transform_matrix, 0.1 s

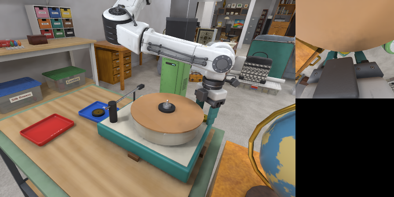R 476 471 882, 0 0 -100, -42 -91 0, 54. Base. Camera 981 618 1208, -67 -57 -47, -66 75 4
matrix: 0.909 -0.418 0.003 0.476 -0.418 -0.909 -0.002 0.471 0.003 0.000 -1.000 0.882; gripper: 0.054
base: 0.000 0.000 0.000

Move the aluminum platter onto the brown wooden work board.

matrix: 0.909 -0.418 0.003 0.476 -0.418 -0.909 -0.002 0.471 0.003 0.000 -1.000 0.893
